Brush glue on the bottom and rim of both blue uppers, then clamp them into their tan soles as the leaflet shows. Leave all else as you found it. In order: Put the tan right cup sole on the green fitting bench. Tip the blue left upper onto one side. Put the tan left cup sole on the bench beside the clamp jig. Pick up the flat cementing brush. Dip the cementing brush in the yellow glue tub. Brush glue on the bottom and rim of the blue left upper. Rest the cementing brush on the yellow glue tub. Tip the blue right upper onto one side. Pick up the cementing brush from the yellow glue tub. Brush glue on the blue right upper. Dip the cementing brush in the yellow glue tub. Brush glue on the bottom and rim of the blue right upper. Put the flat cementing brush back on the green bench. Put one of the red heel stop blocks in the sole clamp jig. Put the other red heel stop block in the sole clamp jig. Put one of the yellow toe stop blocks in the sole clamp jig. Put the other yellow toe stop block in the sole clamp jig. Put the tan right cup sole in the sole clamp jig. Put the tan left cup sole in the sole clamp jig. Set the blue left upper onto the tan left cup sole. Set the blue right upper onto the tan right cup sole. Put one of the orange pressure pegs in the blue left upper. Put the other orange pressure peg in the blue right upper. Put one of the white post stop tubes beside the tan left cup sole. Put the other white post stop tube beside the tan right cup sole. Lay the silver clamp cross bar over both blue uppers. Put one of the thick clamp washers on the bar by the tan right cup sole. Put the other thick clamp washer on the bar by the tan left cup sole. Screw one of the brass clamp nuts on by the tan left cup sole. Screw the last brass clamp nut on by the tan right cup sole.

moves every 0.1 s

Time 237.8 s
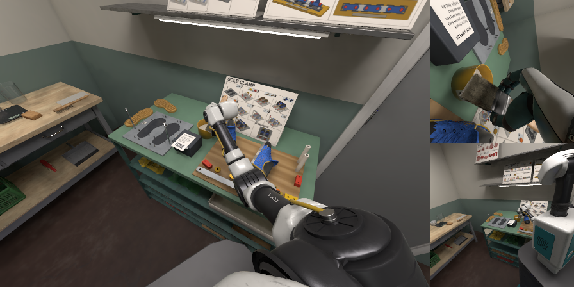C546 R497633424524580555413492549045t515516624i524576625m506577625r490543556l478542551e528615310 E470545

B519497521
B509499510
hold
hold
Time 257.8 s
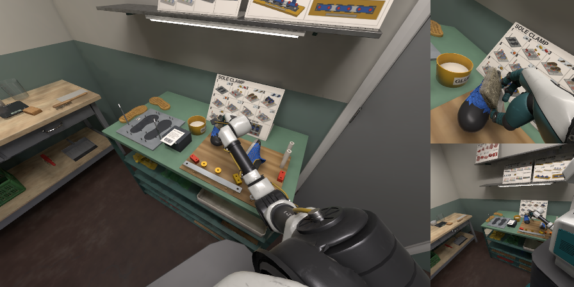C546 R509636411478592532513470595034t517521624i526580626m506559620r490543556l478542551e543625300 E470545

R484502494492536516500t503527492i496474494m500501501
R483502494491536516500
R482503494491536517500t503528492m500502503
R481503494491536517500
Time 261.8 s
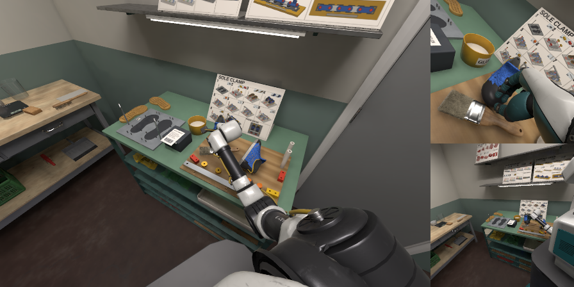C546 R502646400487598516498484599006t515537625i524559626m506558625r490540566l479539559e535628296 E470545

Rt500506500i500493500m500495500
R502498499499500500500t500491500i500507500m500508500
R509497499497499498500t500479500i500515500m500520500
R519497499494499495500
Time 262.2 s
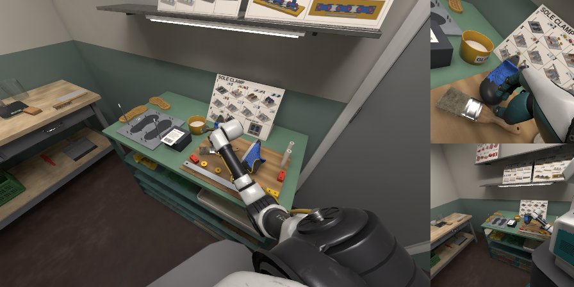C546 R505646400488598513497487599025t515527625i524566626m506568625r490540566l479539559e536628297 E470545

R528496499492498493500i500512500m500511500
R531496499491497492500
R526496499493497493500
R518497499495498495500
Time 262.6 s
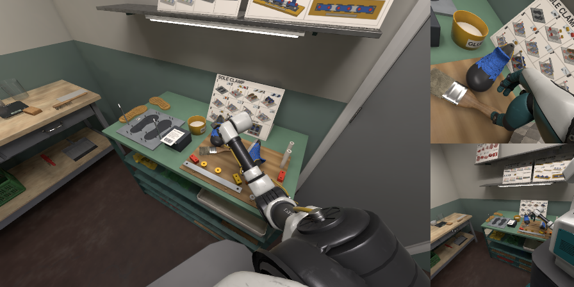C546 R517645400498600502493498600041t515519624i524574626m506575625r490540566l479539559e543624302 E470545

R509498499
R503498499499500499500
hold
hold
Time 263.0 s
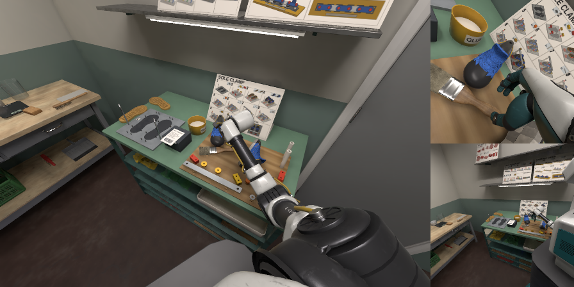C546 R518645400499600500492500600041t515519624i524575626m506575625r490540566l479539559e545623303 E470545

R499511498
R499524499
R499531498
R499529499
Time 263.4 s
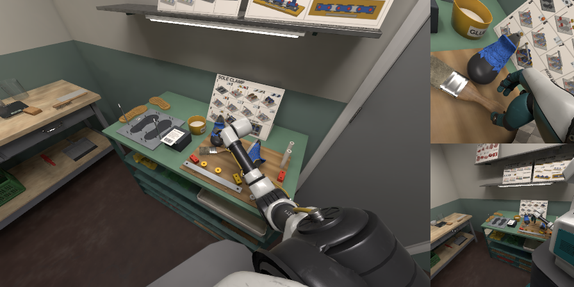C546 R518655400499600500492500600041t515519624i524575626m506575625r490540566l479539559e544625301 E470545

R499527499
R499522498
R499513498
hold
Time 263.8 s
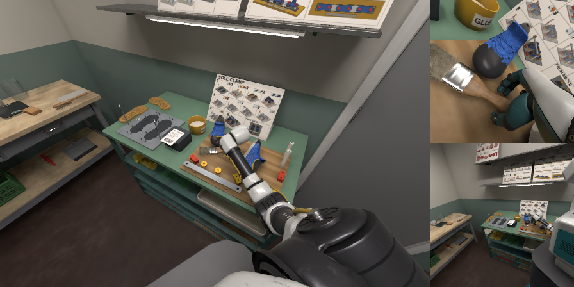C546 R518663399499600500492500600041t515519624i524575626m506575625r490540566l479539559e542626299 E470545

hold
hold
R500499499
R500500499
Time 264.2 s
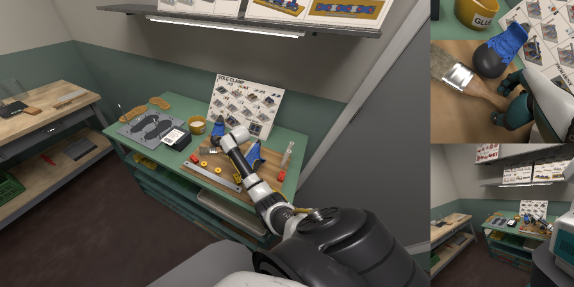C546 R518664399499600500492500600041t515519624i524575626m506575625r490540566l479539559e542626299 E470545

R500502499
R499502499
R500498499
hold
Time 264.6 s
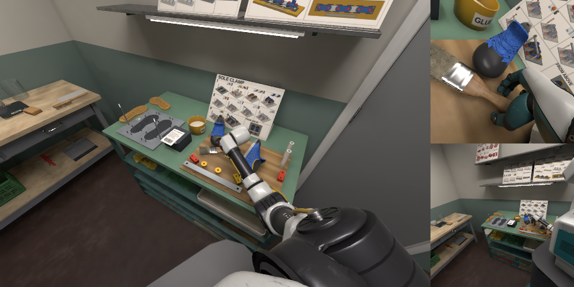C546 R518664400499600500492500600041t515519624i524575626m506575625r490540566l479539559e542626299 E470545

Ri500500499
hold
R499498498
hold
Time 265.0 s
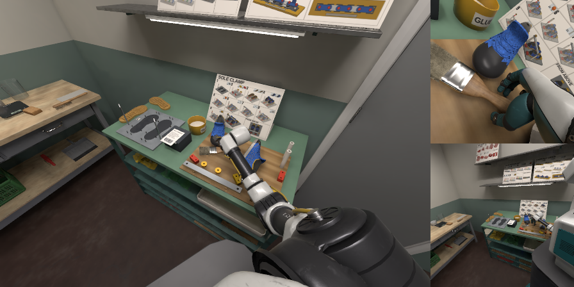C546 R518664399499600500492500600041t515519624i524574625m506575625r490540566l479539559e542626299 E470545

Rt500503500i500499500m500498500
Rt500505500i500497501m500495500
Rt500505500
Rt500504500i500496500m500495500
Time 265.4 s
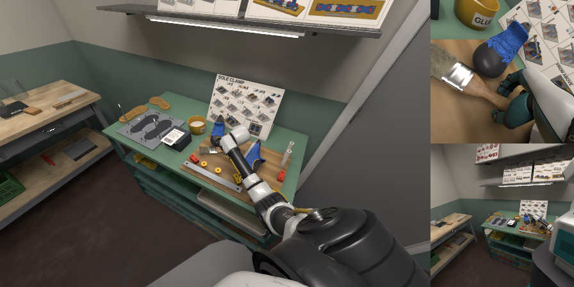C546 R518664400499600500492500600033t515523624i524572626m506570625r490540566l479539559e542626299 E470545

Rt500504500i500494500m500495500
Rt500504500i500494500m500495500
Rt500504500i500495500m500495500
Rt500499500i500494500m500499500
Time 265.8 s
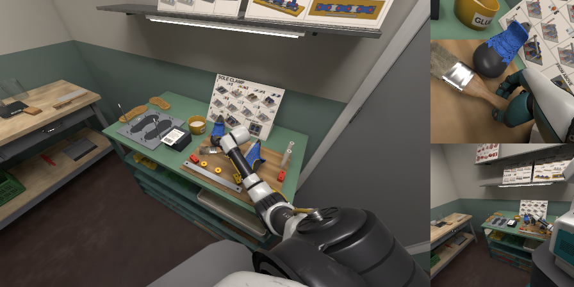C546 R518664400499600500492500600025t515526625i524565626m506566626r490540566l479539559e542626299 E470545

Rt500499500i500494500
Rt500502499i500499499m500498499
Rt500511498i499498499m500495499r500500499
Rt501518496i499495498m500493498r500500497l500500498
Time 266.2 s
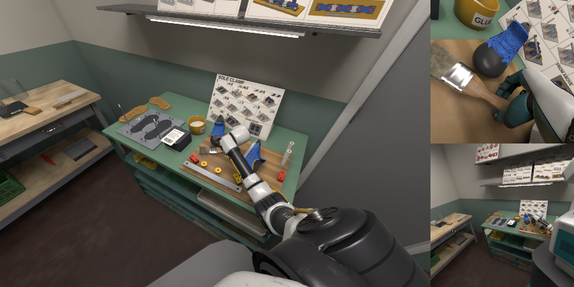C546 R518664400499600500492500600023t515526624i523564625m506565625r490540565l479539559e542626299 E470545

Rt502520495i499492498m500492497l501500497
Rt502518495m499491496r500500497
Ri499491497m499490496r500500497l501501497
hold
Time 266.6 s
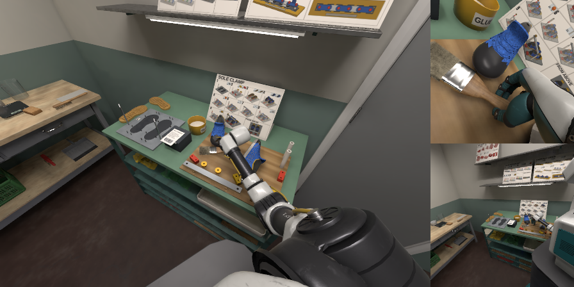C546 R518664399499600500492500600022t515527624i524563625m506565625r490540562l479539555e542626299 E470545

Rr500500497l500500498
Rr500500497l500500498
hold
hold
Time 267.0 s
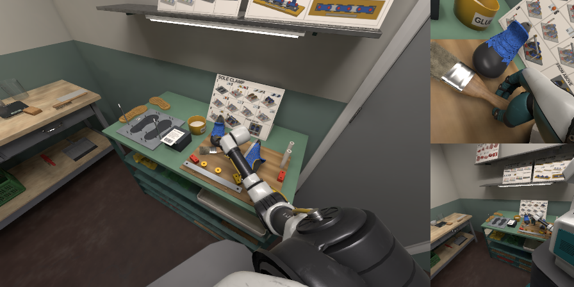C546 R518664399499600500492500600022t515527624i524563625m506565625r490540559l479540553e542626299 E470545

R501497500500497500500r500501498l500501498
R503496501500493500500
R505496503500489500500
R507497504500485500500t501518495r500501499l500501499
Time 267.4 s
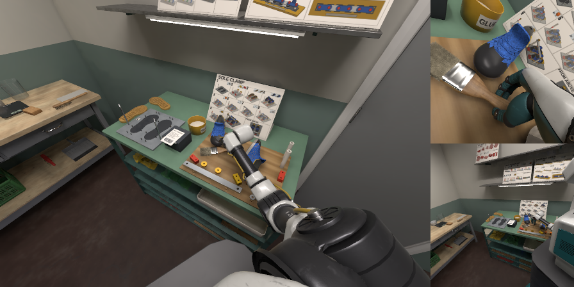C546 R520664401500600499481500598022t515527624i524563625m506564625r490541557l478540551e545625300 E470545

R508497504500482500500
R508497504501481500500
R508498505501481500500r499502499l500501500
R509498505500481500500
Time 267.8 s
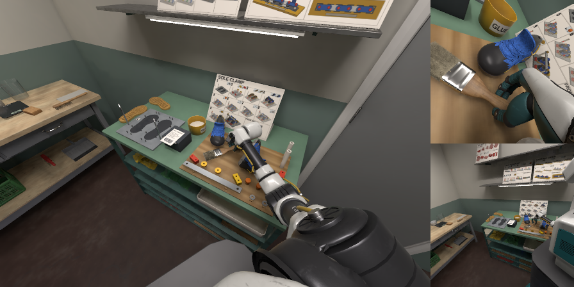C546 R523664403500600500455500589022t515527624i524563625m506564625r490543556l478542551e551621303 E470545

R509498505500481500500
R508498504500481500500
R508498504500482500500
R508497504500482500500
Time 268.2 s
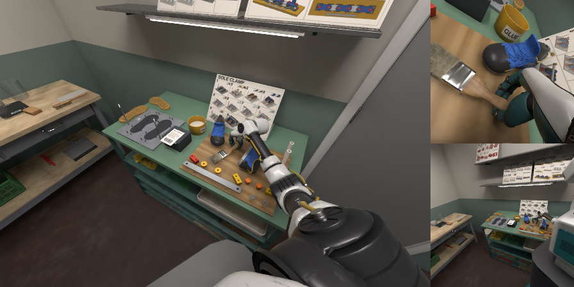C546 R527664405500600500433501574022t515527624i524563625m506564625r490543556l478542551e554616309 E470545

R507498503500485500500
R505499502500489501500
R502499500500494501500
hold
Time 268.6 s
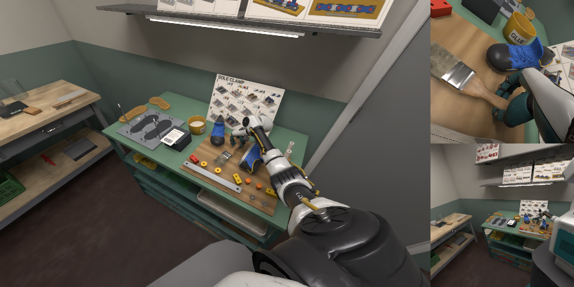C546 R528664406499600500423500564022t515527624i524563625m506564625r490543556l478542551e554612313 E470545

hold
Rt501516496i499493498m500491497
Rt500507498i499497499m500496498
R500498499t500499500i500501500m500501500
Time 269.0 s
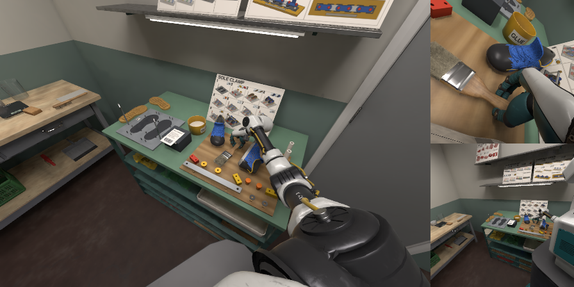C546 R528664406499600500423500564023t515526624i524564625m506565625r490543556l478542551e554612313 E470545

Rt500497500i500503500m500503500
Rt500496500i500504500m500505500
Rt500490500i500512500m500512500r500499502l500499501
Rt500492500i500510500m500509500r500498506l501498505
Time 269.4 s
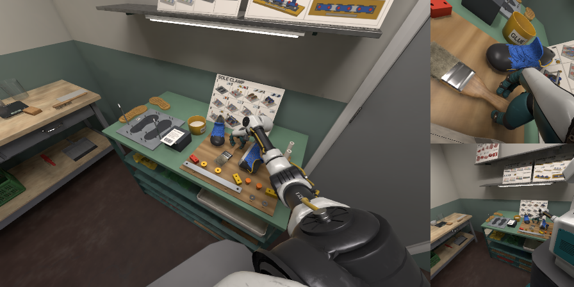C546 R529664407499600500423500564039t515519625i524572625m506574625r490542557l478542551e554612314 E470545

Rt500495500r500499504l500499503
Rr501497504l501498505
Rr500498504l501499504
hold
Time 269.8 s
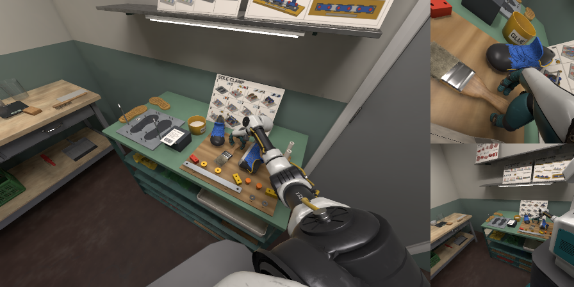C546 R529664407499600500423500564045t515516625i524576625m506576625r490539563l479539557e554612314 E470545

Rr500500502
Rr500500502l500500502
R500497498
Rr500501501
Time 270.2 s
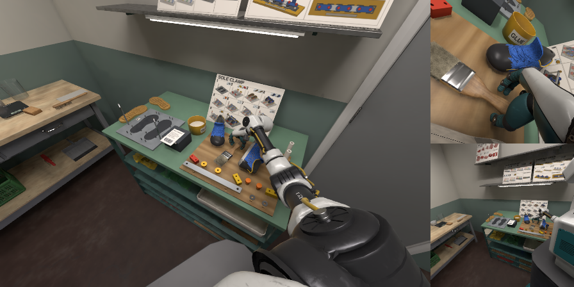C546 R529664406499600500423500564045t515516625i524576625m506576625r490539565l479539560e554612313 E470545

R499489498r500501501
R499478498
R492470490500500499500
R482468478499499499500
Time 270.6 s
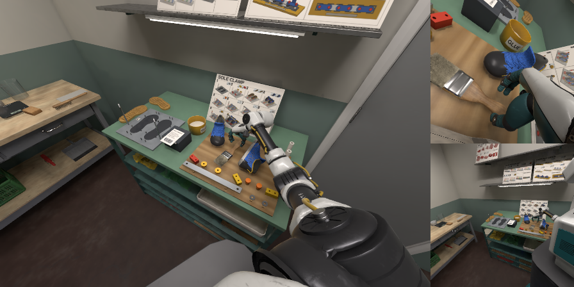C546 R526655404500600500423500564045t515516625i524576625m506576625r490540566l479539560e557612312 E470545

R474471468
R470475464
R473481467
R480485475500500501500
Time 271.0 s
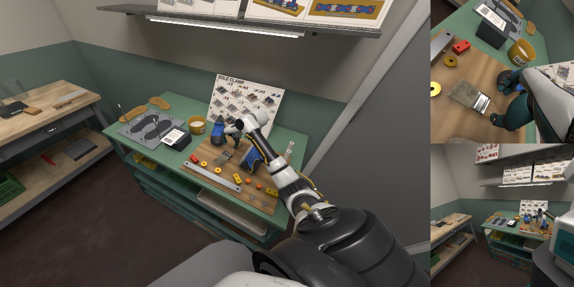C546 R516646391501600500423501564045t515516625i524576625m506576625r490540566l479539560e561617306 E470545

R489490485
hold
R499498498500500500500
hold
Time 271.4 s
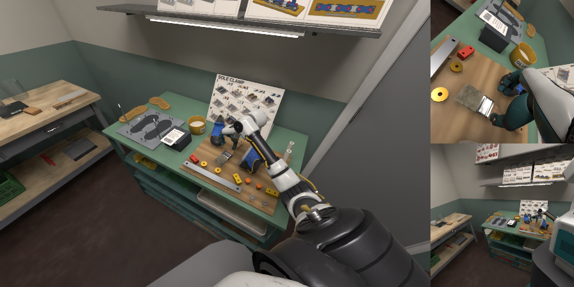C546 R514645389500600500423500564045t515516625i524576625m506576625r490540566l479539560e561618303 E470545

hold
hold
R498511499500502500500t500498500i500503500m500502500
R498524500500504500500t500490500i500511500m500511500
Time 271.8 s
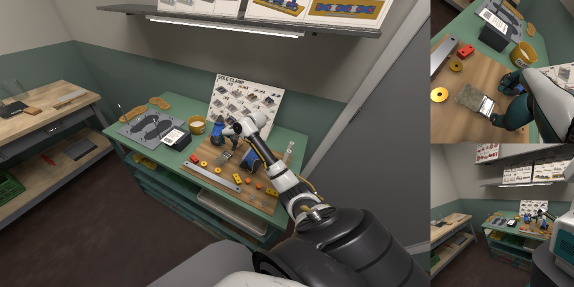C546 R514648389500600499424500565047t515516625i524578625m506578625r490540566l479539560e561618303 E470545

R499532499500504500500t500490500
R499531499
R499528498500501500500
R499522499i500501500
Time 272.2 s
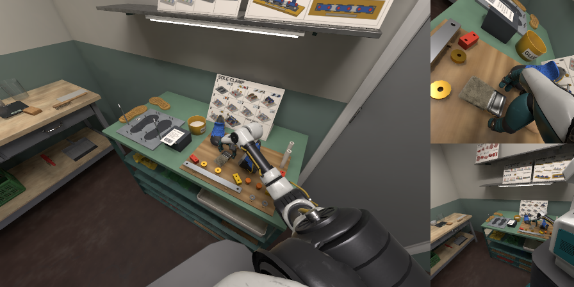C546 R513661389500600499426500567066t515507625i524587625m506587625r490540566l479539560e557622299 E470545

R499512499
R500503499
hold
hold
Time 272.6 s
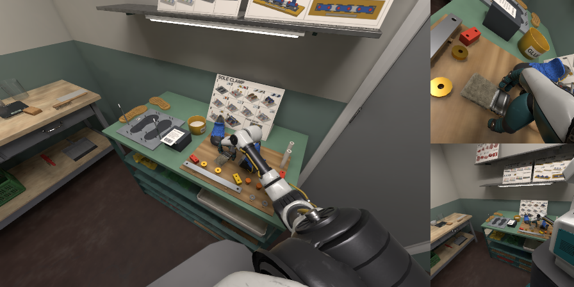C546 R513663389500600499426500567066t515506625i524587625m506587625r490540566l479539560e556623299 E470545

hold
R499499499
R499501499
R499502499
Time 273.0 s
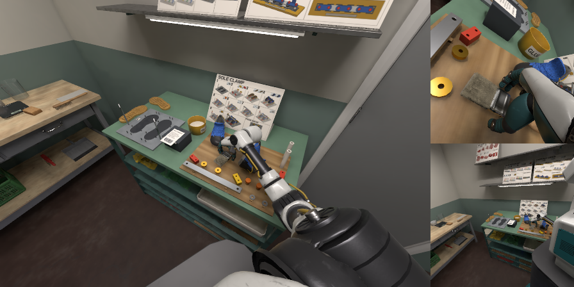C546 R513664389500600499426500567066t515506625i524587625m506587625r490540566l479539560e556623299 E470545

R500503499
R500503499
R500498499
hold
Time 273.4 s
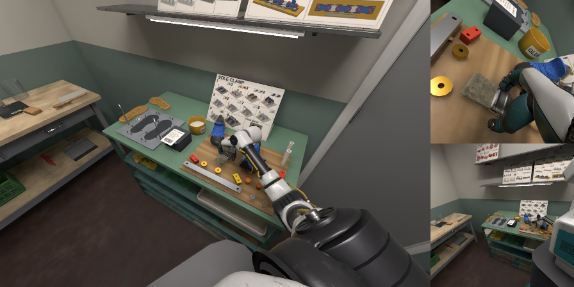C546 R514664389500600499426500567066t515506625i524587625m506587625r490540566l479539560e556623299 E470545

Rm500501500
hold
hold
hold
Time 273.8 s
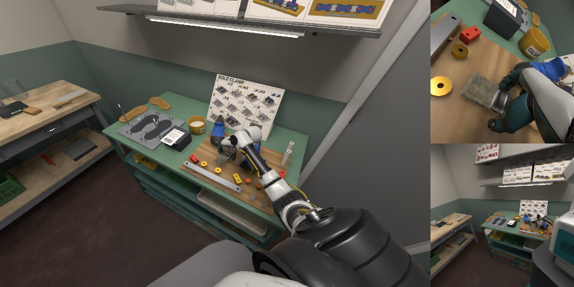C546 R513664389500600499426500567066t515506625i524587625m506588625r490540566l479539560e556623299 E470545

Rt500502500i500497500m500498500
Rt500505500i500495500m500495500
Ri500495500
Rt500504500i500495500m500495500
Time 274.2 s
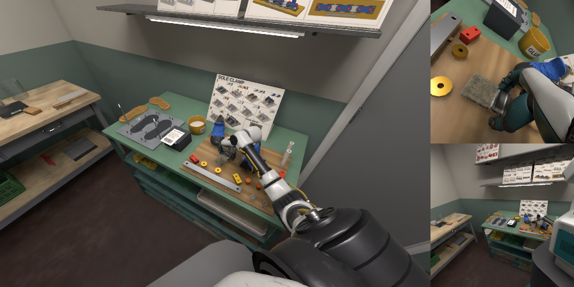C546 R513664389500600499426500567058t515510625i524583625m506584625r490540566l479539560e556623299 E470545

Rt500504500i500495500m500495500
Rt500504500i500495500m500495500
Rt500504500i500495500m500495500
Rt500504500i500495500m500495500
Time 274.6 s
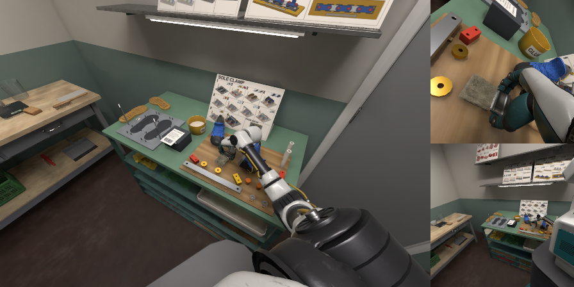C546 R513664389500600499426500567049t515514625i524577625m506578625r490540566l479539560e556623299 E470545

Rt500499500i500501500m500495500
Rt500507499i500497499m500497499r500500499l500500499
Rt501519497i499492499m500493498r500500497l500500497
Rt502531493i499486497m500488496l501500497
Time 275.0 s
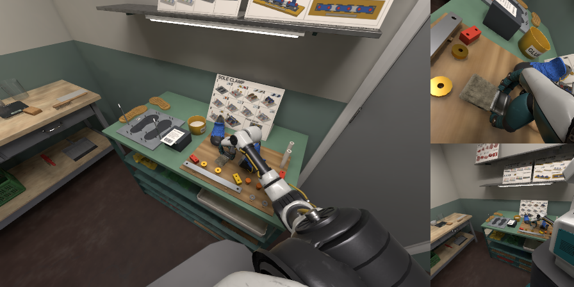C546 R513664389500600499426500567046t515515624i524576625m506577625r490540564l478539558e556623299 E470545

Rt502530493i498486498r500500497
Rt503531492i498483497m499485496r500500497l501501498
R499494498l501500498
R499482499501500500500r500500497l500500498
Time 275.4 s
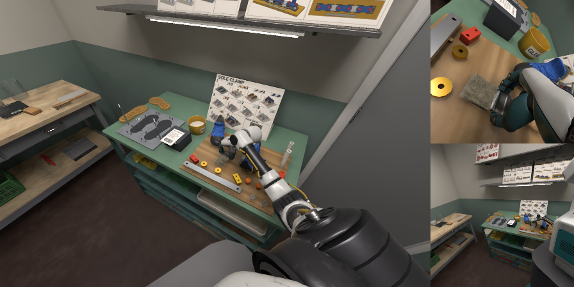C546 R513663389500600499426500567045t515516624i523576625m506576625r490540561l479540555e556623299 E470545

R500470503503500498500m500485496r500500497l500500498
R501461514510499493500
R501458525517498489500r500501497l500501498
R501454533522497485500
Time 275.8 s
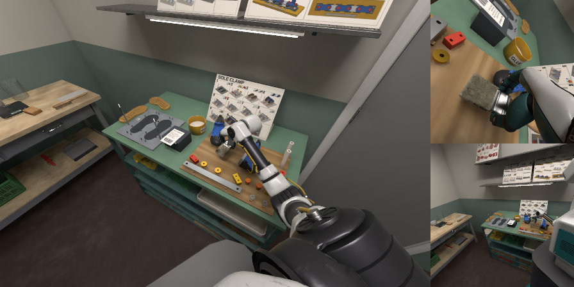C546 R514647397510598517425497566045t515516624i523576625m506576625r490541558l479540553e555622302 E470545

R502453535523496484500
R503455534523496484500t502530492r499501499l500501498
R503461530520497486500
R502470523516498489500
